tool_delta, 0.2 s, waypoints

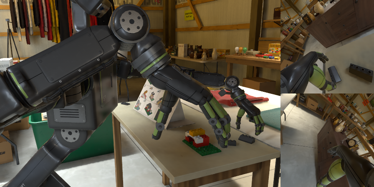R 84 187 438, 0 100 0, 99 0 -17, 96, tips 15 -12 123, 21 106 124, 4 106 125, -13 107 122, -28 104 102. L 476 436 1071, -1 100 -1, -62 1 78, 76, tips 15 -1 124, 24 -93 126, 6 -92 125, -10 -40 66, -21 -39 60. Base. Camera 496, -1 23 97, 100 3 0

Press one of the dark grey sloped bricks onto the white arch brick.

R500499500500500500500 L498499506500499499499t500500500i500500500m500500500r500500499l500500500 B500500500
